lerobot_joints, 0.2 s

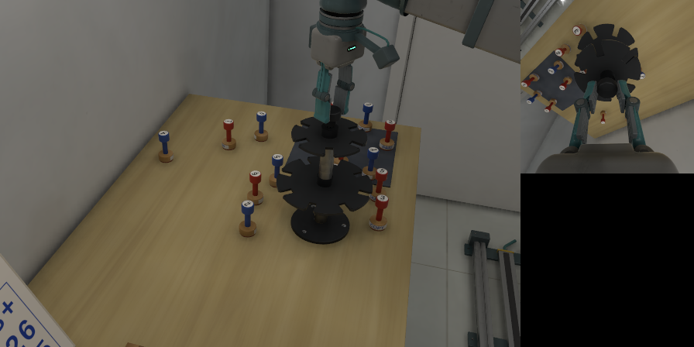R joints 16 99 68 68 0 -99 -163, 615 -166 244, 0 0 -100, 55 83 0, 31. Torso joints 715. Base. Camera 526 607 664, 21 -79 -58, -96 -27 1
{"j1.pos": 16.4, "j2.pos": 98.6, "j3.pos": 67.9, "j4.pos": 67.9, "j5.pos": -0.1, "j6.pos": -98.7, "j7.pos": -162.8, "grip.pos": 32, "t1.pos": 715.0, "forward.pos": 0.0, "left.pos": 0.0, "turn_left.pos": 0.0}

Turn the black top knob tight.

{"j1.pos": 16.4, "j2.pos": 98.6, "j3.pos": 68.0, "j4.pos": 68.0, "j5.pos": -0.1, "j6.pos": -98.7, "j7.pos": -142.3, "grip.pos": 22, "t1.pos": 715.0, "forward.pos": 0.0, "left.pos": 0.0, "turn_left.pos": 0.0}
